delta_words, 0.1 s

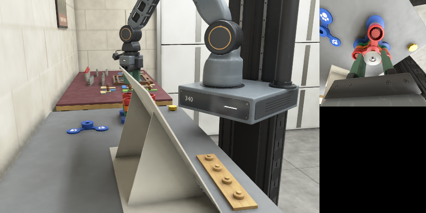R -118 197 1210, 0 100 0, 53 0 85, 41. Base. Camera 360, 0 25 97, 100 1 0

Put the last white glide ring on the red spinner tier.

R right 3 down 3 near 2 close 6 B500500500
